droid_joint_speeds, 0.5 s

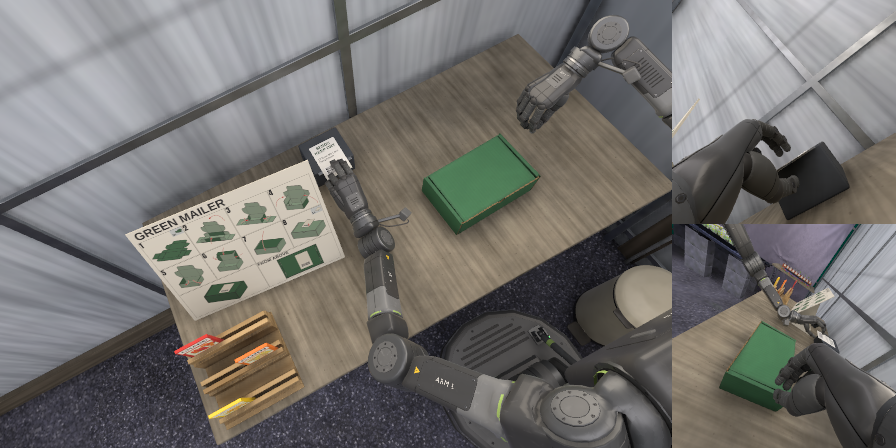R joints 64 29 -39 59 97 -96 -63, 537 -178 156, -13 18 -98, 2 98 18, 4, tips 15 37 124, 21 56 125, 4 57 125, -12 57 122, -27 59 110. L joints 42 32 -57 61 -86 -37 141, 705 276 76, 90 1 -43, -43 -1 -90, 37, tips 15 -21 124, 24 -73 125, 6 -73 125, -10 -40 66, -21 -39 60. Torso joints 342. Base. Camera 178 430 1008, 39 -8 -92, -44 -89 -11

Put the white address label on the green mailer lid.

[0.00, 0.00, 0.00, 0.00, 0.00, 0.00, 0.00, 0.96, 0.000, 0.000, 0.000, 0.000, 0.000, 0.000, 0.000, 0.000, 0.000, 0.000, 0.000, 0.000, 0.000, 0.000, 0.000, 0.01, -0.01, -0.01, -0.02, -0.01, 0.00, 0.02, 0.63, 0.000, -0.006, 0.000, 0.000, 0.005, 0.000, 0.000, 0.005, 0.000, 0.000, 0.000, 0.000, 0.000, 0.000, 0.000, 0.000, 0.000, 0.000, 0.000]
